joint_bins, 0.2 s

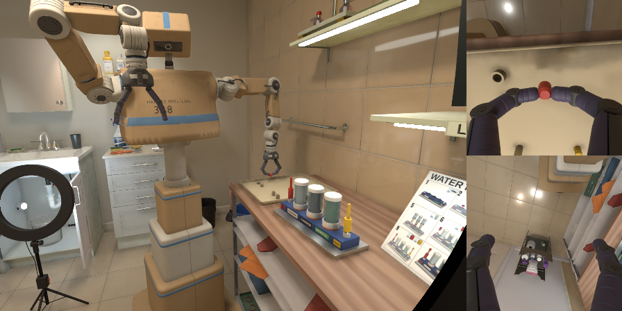R joints 134 27 -95 120 -83 41 93, 293 -186 1235, 0 0 -100, 0 100 0, 126, tips 0 -74 146, 0 74 147. L joints 37 100 -117 109 -11 -11 -18, 35 551 848, 0 -1 -100, 26 97 -1, 12, tips 0 15 129, 0 -13 130. Torso joints 623. Base. Camera 1134 -348 1286, -84 50 -22, 51 86 -2

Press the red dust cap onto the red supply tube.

128 128 128 128 128 128 128 255 128 128 128 128 128 128 137 129 154 144 91 117 144 0 128 128 128 128 128 128 128 128 128 128
